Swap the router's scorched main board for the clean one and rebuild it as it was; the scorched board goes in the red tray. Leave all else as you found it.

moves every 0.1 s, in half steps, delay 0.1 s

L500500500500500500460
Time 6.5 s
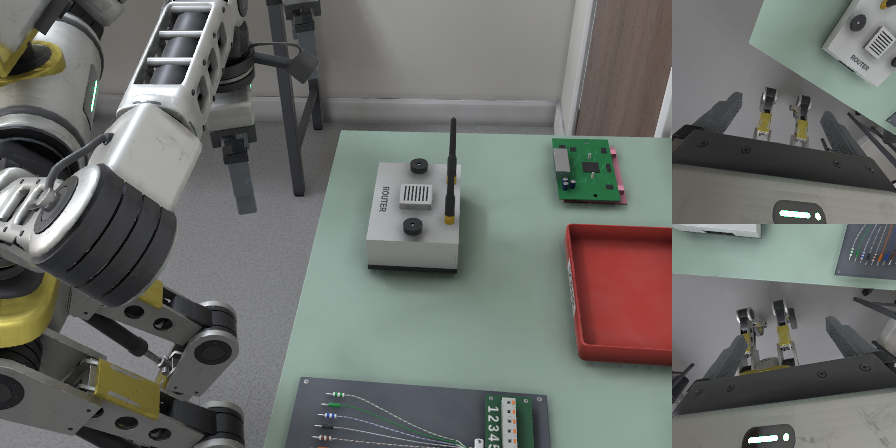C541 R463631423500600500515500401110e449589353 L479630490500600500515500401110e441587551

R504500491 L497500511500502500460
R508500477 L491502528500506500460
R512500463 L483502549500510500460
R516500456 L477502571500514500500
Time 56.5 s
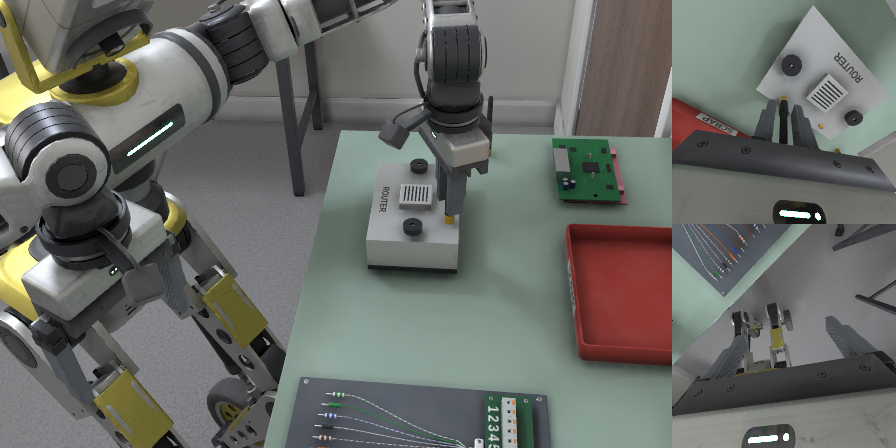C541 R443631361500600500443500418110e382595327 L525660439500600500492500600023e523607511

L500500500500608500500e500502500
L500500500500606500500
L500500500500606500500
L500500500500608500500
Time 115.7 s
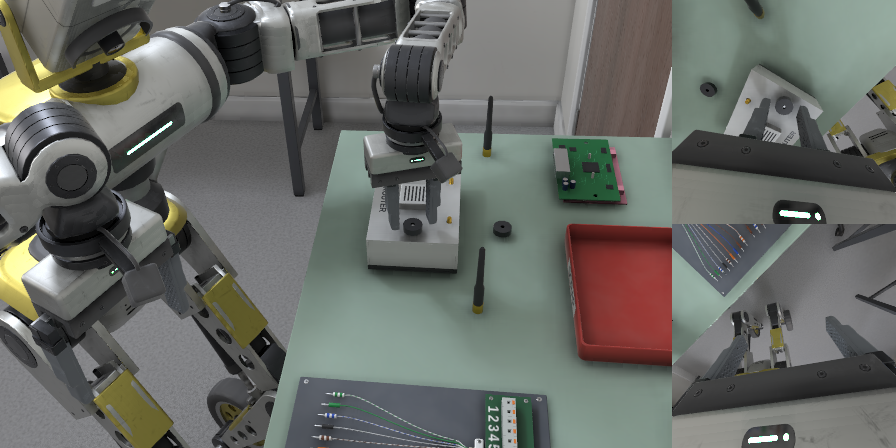C541 R443631361500600500443500418110e382595327 L512663435500600500401500488038e526622505

L500518500500502500500
L500512500
hold
hold
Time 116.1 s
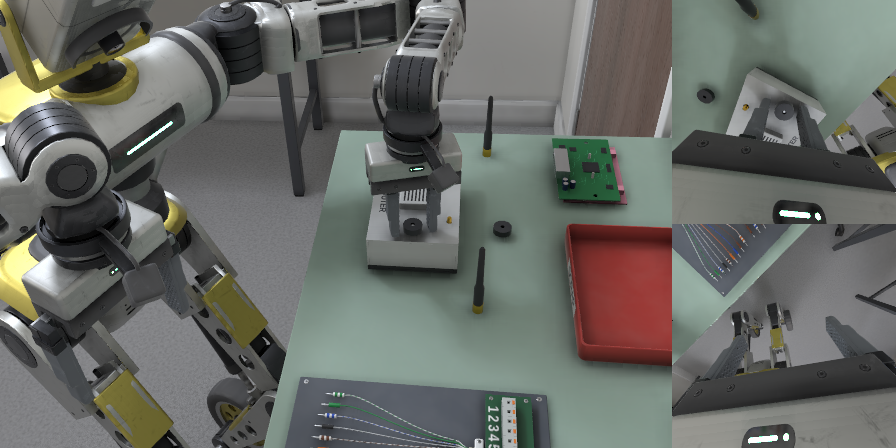C541 R443631361500600500443500418110e382595327 L512666435500600500401500489038e526623505

hold
L500500500500500500480
hold
hold
hold
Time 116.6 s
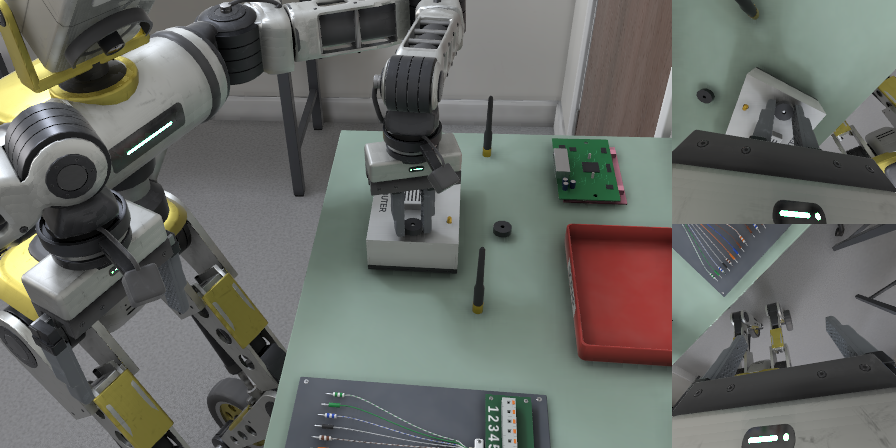C541 R443631361500600500443500418110e382595327 L512666435500600500401500489024e526623505

L500500500500482500500
L500500500500450500490
L500500500500448500500
L500500500500472500500
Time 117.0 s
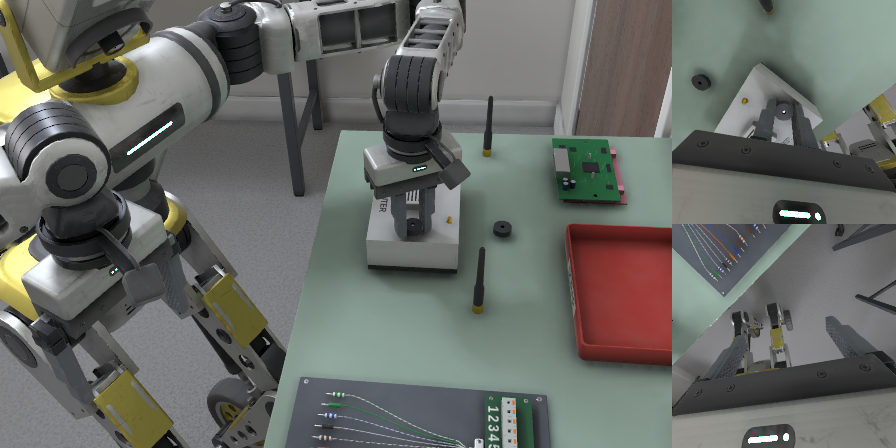C541 R443631361500600500443500418110e382595327 L512666435500600500407500463023e526623505

hold
hold
L500500500500454500500e500492500
L500498500500408500500
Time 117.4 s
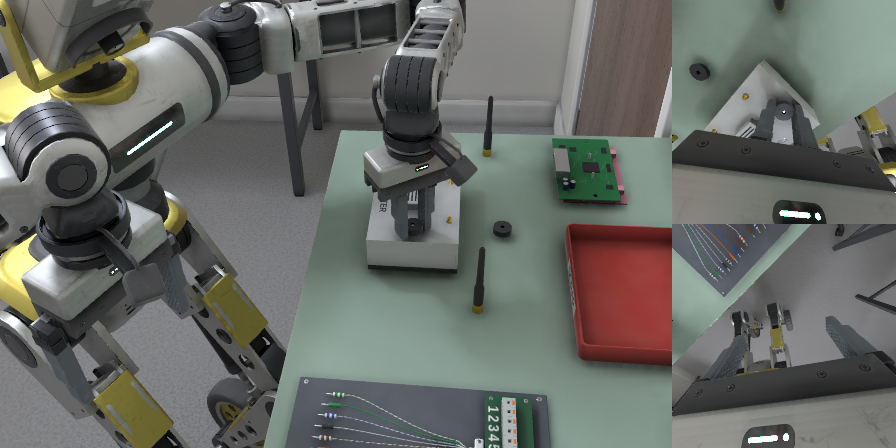C541 R443631361500600500443500418110e382595327 L512666435500600500410500456023e526623505

L500498500500394500500
L500498500500394500500
L500498500500392500500
L500498500500392500500e501494502
